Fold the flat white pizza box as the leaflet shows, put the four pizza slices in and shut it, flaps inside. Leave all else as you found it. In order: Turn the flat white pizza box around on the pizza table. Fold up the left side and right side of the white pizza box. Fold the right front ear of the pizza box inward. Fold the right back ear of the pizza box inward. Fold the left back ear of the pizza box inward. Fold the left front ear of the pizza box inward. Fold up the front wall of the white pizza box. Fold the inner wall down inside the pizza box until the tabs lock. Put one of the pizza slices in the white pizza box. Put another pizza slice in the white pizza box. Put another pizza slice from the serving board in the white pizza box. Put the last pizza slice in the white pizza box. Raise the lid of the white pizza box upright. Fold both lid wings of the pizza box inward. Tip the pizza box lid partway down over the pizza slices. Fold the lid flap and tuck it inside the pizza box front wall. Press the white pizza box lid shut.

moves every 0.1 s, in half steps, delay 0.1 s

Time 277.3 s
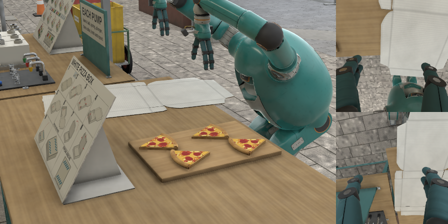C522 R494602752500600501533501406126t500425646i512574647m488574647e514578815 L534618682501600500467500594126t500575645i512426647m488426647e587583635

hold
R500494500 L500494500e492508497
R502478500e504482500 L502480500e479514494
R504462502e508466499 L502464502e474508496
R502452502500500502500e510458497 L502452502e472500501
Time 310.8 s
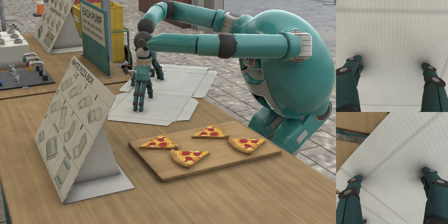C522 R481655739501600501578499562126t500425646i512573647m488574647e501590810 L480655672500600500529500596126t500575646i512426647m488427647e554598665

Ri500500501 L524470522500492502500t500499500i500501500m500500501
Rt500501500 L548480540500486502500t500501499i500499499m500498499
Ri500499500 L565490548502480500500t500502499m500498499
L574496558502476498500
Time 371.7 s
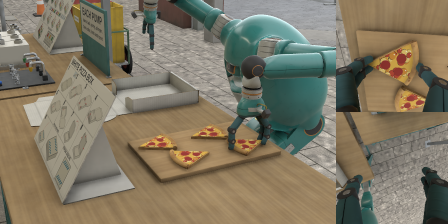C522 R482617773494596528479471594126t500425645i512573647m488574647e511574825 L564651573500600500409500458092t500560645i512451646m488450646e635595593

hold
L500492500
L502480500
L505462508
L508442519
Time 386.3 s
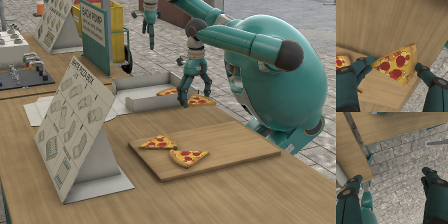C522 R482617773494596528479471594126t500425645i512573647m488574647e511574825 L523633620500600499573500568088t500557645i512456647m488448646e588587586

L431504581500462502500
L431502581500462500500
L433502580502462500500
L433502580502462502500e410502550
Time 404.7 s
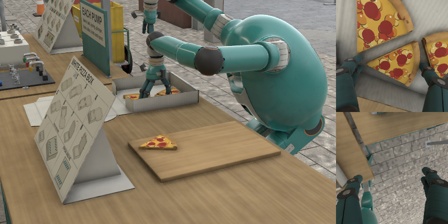C522 R482617773494596528479471594126t500425645i512573647m488574647e511574825 L492655673500600500572500570126t500571645i512428645m488424645e535598613

Lt500497500
L500500500t500495502i500504502m500503502
L500486500t500490502i500507502m500504502
L500466500t500487503i500509502m500507503
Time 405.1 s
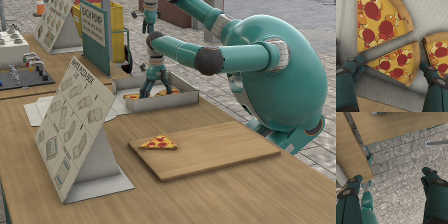C522 R482617773494596528479471594126t500425645i512573647m488574647e511574825 L492655673500600500572500570121t500569645i512432647m488431646e535598613

L500440500
L500422500i500505501m500505501
L502414500t500497500
L501420490t500509498i500494499m500497498
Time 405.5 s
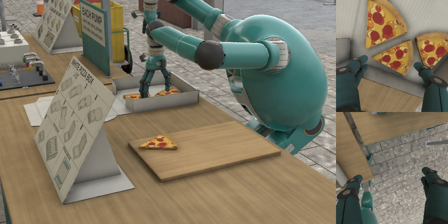C522 R482617773494596528480471594126t500425645i512573647m488574647e511574825 L492641674500600500572500570102t500558648i512440648m488438649e536591614

L501452444500504500500i500493498
L502490395500510500500
L504508373500512500500e566504434
L504510369498514500500
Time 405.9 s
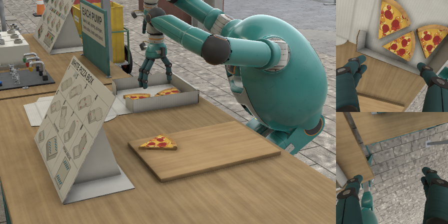C522 R482617773494596528479471594126t500425645i512573647m488574647e511574825 L492633658500600501575500566115t500567646i512434647m488435647e546589604

L504508371498514500500
L502508371500512500500
L502508371500512500500
L504510371498514500500
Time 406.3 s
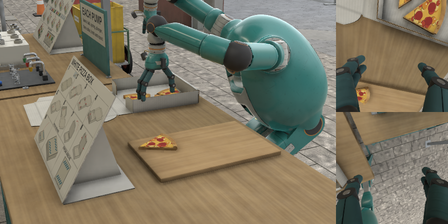C522 R482617773494596528479471594126t500425645i512573647m488574647e511574825 L493634633500600501580500560116t500567646i512434646m488434647e556591596

L504510373498514500500
L504508371498512500500e533496485
L502508373498512500500
L502506373498514500500
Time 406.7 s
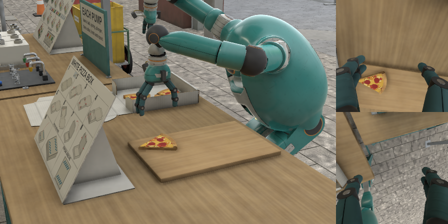C522 R482617773494596528479471594126t500425645i512573647m488574647e511574825 L494636601500600500586500551116t500567646i512434646m488434647e567592590

L504508373498514500500
L505508381498512500500
L503506427498508500500
L500502478
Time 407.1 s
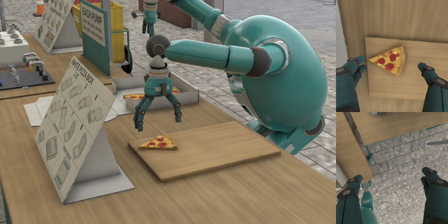C522 R482617773494596528480471594126t500425645i512573647m488574647e511574825 L495638574500600500590500543116t500567646i512434646m488434647e567593590

hold
hold
hold
hold
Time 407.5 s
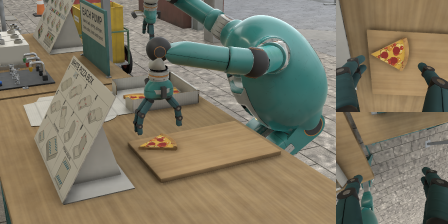C522 R482617773494596528479471594126t500425645i512573647m488574647e511574825 L495638574500600500591500542116t500567646i512434646m488434647e567593590

L496530502500502500500
L495558507
L496554504500502500500
L498536502
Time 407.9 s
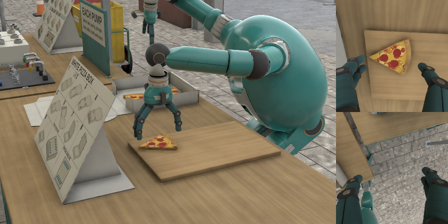C522 R482617773494596528479471594126t500425645i512573647m488574647e511574825 L495644574500600500591500541116t500567646i512434646m488434647e567596590

L498528500
L500526500
L500516500
hold
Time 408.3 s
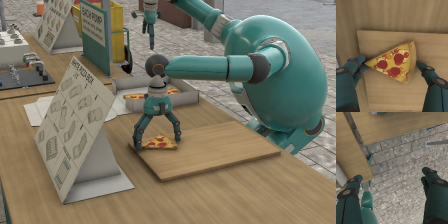C522 R482617773494596528479471594126t500425645i512573647m488574647e511574825 L494652575500600500591500541117t500568646i512434646m488434647e568598589

hold
L502504504500502500500t500494500i500506500m500505500
L503506508
L503506506i500505500m500505500
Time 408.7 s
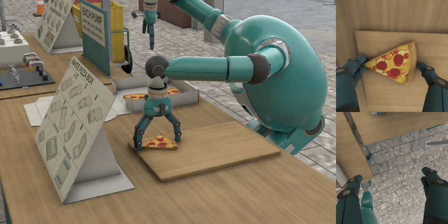C522 R482617773494596528479471594126t500425645i512573647m488574647e511574825 L495652575500600500592500540111t500565645i512437646m488437646e568598589

Li500506500m500505500
Lt500496500i500506500m500506500
Lt500499500i500506500m500506500
Lt500501501i500507501m500506501
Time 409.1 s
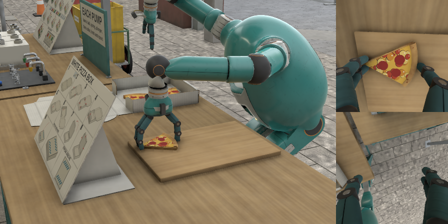C522 R482617773494596528480471594126t500425645i512573647m488574647e511574825 L495652576500600500592500540105t500564645i512442646m488441646e568598589

Li500507501m500507501
Li500507501
hold
Li500505500m500505500
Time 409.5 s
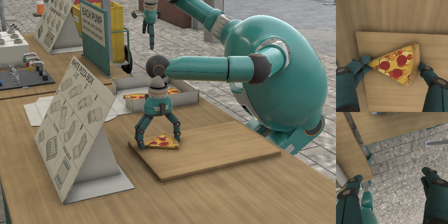C522 R482617773494596528480471594126t500425645i512573647m488574647e511574825 L495652576500600500592501540103t500565646i512446646m488445647e568598589

Li500505500m500505500
Li500505500m500505500
Li500506500m500506500
hold
Li500506501m500501501
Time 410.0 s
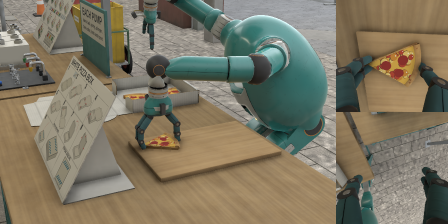C522 R482617773494596528479471594126t500425645i512573647m488574647e511574825 L495652576499600500592501540100t500566646i512450646m488448646e568598589

Li500506501
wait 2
Li500505500
hold
Li500505500
Li500505500
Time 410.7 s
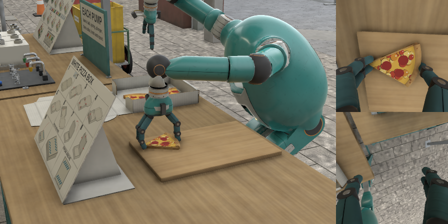C522 R482617773494596528480471594126t500425645i512573647m488574647e511574825 L495652576499600499592501540098t500566645i512454646m488449647e569598589

Li500505500
Li500505500
Li500505500
Li500505500
Li500505500
Lt500490500i500502500m500502500
Lt500486501i500505500m500505500
Lt500484501i500508500m500508500
Li500510500m500509500
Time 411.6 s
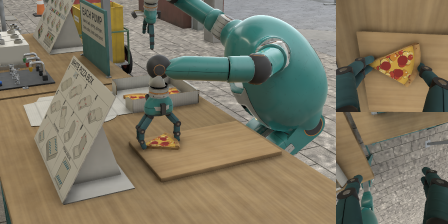C522 R482617773494596528479471594126t500425645i512573647m488574647e511574825 L495652576499600499592501540095t500562645i512453646m488448647e569598589

Lt500488501m500510500
hold
L502498500
L502488502
L507464505
L515442511
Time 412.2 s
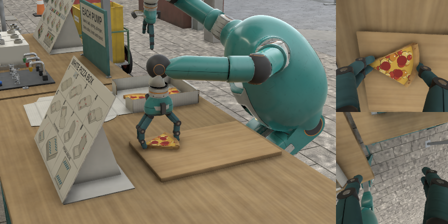C522 R482617773494596528479471594126t500425645i512573647m488574647e511574825 L495650576500600500592500540091t500560645i512455646m488449646e569597589

L518432520e514472499
L517436529e514470501
L507452554500504500500
L496476583502506498500
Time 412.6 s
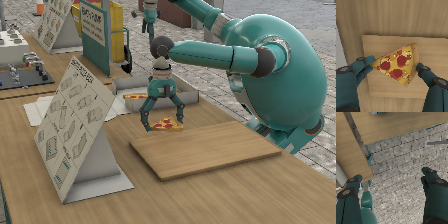C522 R482617773494596528479471594126t500425645i512573647m488574647e511574825 L499636581500600499592500540090t500560645i512456646m488450646e572591589

L485490602502508500500
L481500604500508500500
L480502606500508500500
L480502606502508500500
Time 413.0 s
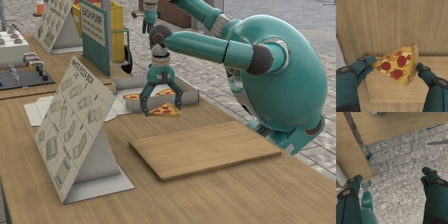C522 R482617773494596528479471594126t500425645i512573647m488574647e511574825 L496634600500600499594500535089t500559645i512456646m488451646e568591590

L481500604502508500500e456494522
L481500604500506500500
L482502606500506500500
L482504606502508500500
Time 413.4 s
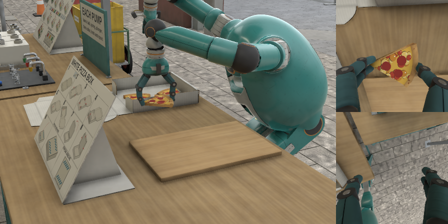C522 R482617773494596528479471594126t500425645i512573647m488574647e511574825 L491634627500600499596500529088t500559645i512457646m488451646e555591596

L479502604502508500500
L479502604502508500500
L481502604500508500500
L481500604500508500500e443496557
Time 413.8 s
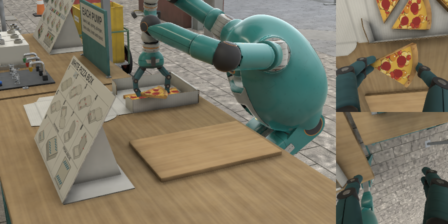C522 R482617773494596528479471594126t500425645i512573647m488574647e511574825 L487635650500600500597500523087t500558645i512457646m488451646e542592607

L481500604500508500500e446490563
L481502604502508500500
L481502604502506500500t500490501i500510499m500511500
L481502604500506500500t500488501
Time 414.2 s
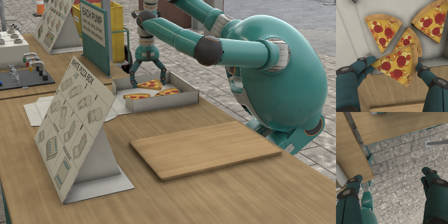C522 R482617773494596528480471594126t500425645i512573647m488574647e511574825 L482635673500600500599500517086t500558645i512457646m488452646e530591622

L481502604500508500500
L481502604500508502500
L481502604500508502500
L481500604502508500500
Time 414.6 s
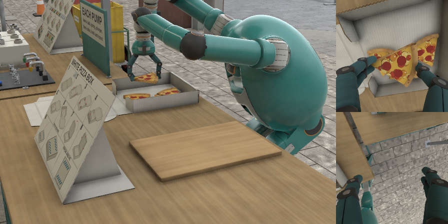C522 R482617773494596528479471594126t500425645i512573647m488574647e511574825 L478636696500600499599500512085t500558645i512459646m488453647e521591641

L487500574502506500500
L495500529
hold
hold
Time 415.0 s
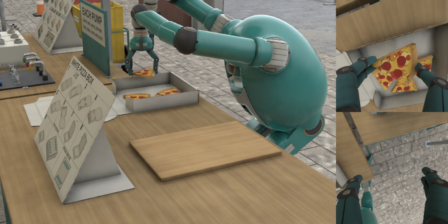C522 R482617773494596528479471594126t500425645i512573647m488574647e511574825 L476636709500600500600500508084t500557645i512459646m488454647e519591650

L500524500
L498548500
L498558498
L498556500
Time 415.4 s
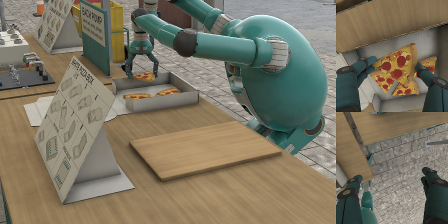C522 R482617773494596528479471594126t500425645i512573647m488574647e511574825 L475643709500600500600500508083t500557646i512459646m488454647e519595649

L500548500500498500500
L500540500
L500530500
L500522500
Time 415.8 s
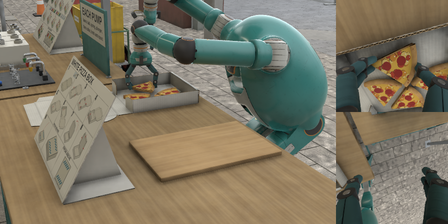C522 R482617773494596528479471594126t500425645i512573647m488574647e511574825 L475652709500600500600500509083t500557646i512459646m488454647e518599648

L500512500
Lm500506500
hold
hold
